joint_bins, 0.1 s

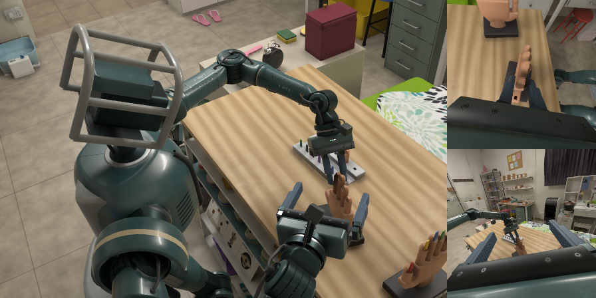R joints 50 85 -23 125 -40 34 -41, 411 -196 1241, 50 86 -7, 86 -49 13, 110. L joints 90 46 -94 92 -65 58 -45, 520 117 953, 8 -59 -80, -99 -13 0, 27. Torso joints 362. Base. Camera 242 -760 1878, -1 75 -66, 99 -7 -10

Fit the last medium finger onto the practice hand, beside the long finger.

128 128 128 128 128 128 128 255 128 128 128 128 128 128 128 70 128 128 128 128
